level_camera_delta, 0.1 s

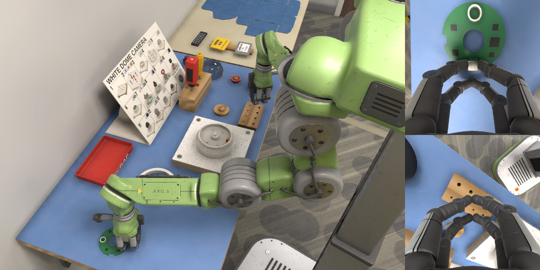R 236 951 1099, 0 100 -1, 26 -1 -96, 0, tips 18 -7 146, 18 6 146, -18 6 146, -18 -7 146. L -196 1025 536, 0 100 0, 4 0 100, 9, tips 19 13 145, 18 -12 145, -18 -5 145, -18 4 146. Base. Camera 1042, 1 72 69, 100 -2 0

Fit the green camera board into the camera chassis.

R500500500500500500501t500503499i500497499m500497499r500503499 L500494499500500500491t500473485i500538475m500537472r500461469 B500500500
